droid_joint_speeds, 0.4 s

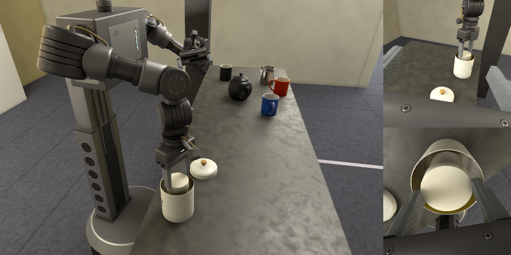R joints 110 48 -127 91 -68 13 -28, 536 -433 138, 0 0 -100, -35 -94 0, 62. L joints 43 30 -39 140 -42 -32 -109, 442 -5 334, 44 -90 -7, -89 -42 -17, 110. Torso joints 869. Camera 777 -965 651, -30 81 -51, 94 35 0

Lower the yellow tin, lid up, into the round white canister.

[-0.15, 0.02, 0.09, -0.04, 0.01, -0.09, -0.03, 0.55, -0.02, 0.00, 0.00, 0.00, 0.01, 0.00, -0.02, 0.00, 0.004]
